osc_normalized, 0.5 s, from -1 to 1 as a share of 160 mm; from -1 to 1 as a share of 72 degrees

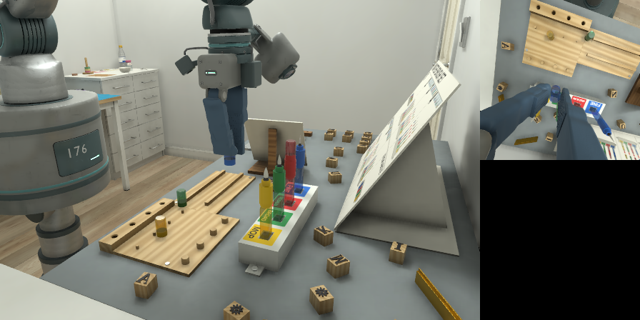R 672 -127 162, 0 0 -100, 0 100 0, 17. Base. Camera 915 -613 336, -40 85 -34, 91 42 -2

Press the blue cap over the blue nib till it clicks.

[0.322, 0.658, 0.121, 0.012, -0.001, -0.003, 0.79, 0.000, 0.000, 0.000]
